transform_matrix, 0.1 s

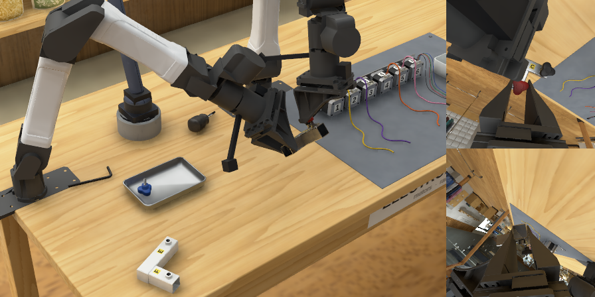R 353 134 97, 41 70 -58, -69 -17 -70, 25. L 345 184 154, 27 -7 -96, -36 92 -17, 28. Camera 1216 -700 986, -63 49 -60, 60 80 2
right matrix: 0.593 -0.691 0.413 0.353 -0.691 -0.174 0.702 0.134 -0.413 -0.702 -0.580 0.097; gripper: 0.025
left matrix: -0.893 -0.362 0.269 0.345 -0.393 0.917 -0.071 0.184 -0.221 -0.169 -0.960 0.154; gripper: 0.028

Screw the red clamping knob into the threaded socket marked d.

right matrix: 0.593 -0.691 0.414 0.353 -0.691 -0.173 0.701 0.134 -0.413 -0.702 -0.580 0.097; gripper: 0.015
left matrix: -0.954 -0.182 0.240 0.345 -0.173 0.983 0.057 0.185 -0.246 0.013 -0.969 0.154; gripper: 0.043
